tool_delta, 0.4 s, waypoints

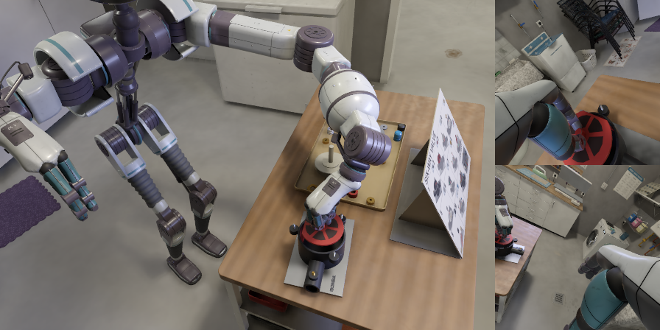R -408 501 491, 0 100 0, 77 0 -64, 119, tips 21 -14 152, 30 130 154, 6 130 155. L 101 852 631, 0 100 1, 81 0 58, 0, tips 21 -43 153, 24 -73 154, 9 -55 79. Base. Camera 1795, -8 69 72, 99 12 0

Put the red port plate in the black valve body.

R500500500 L497498528499502502499t502486496i502514495m500500500 B500500500
